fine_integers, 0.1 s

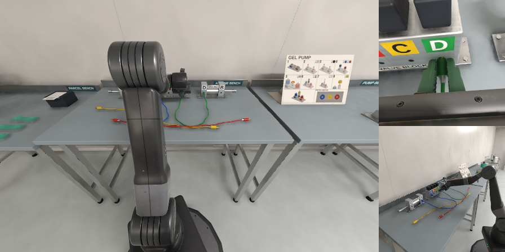R 643 -360 50, 69 -34 -64, -45 -89 -1, 14. Base. Camera -95 -38 416, 69 -35 -63, -45 -89 0
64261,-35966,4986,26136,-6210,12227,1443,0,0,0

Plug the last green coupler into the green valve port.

65633,-36677,4958,25977,-6177,12455,40,-17,9,0
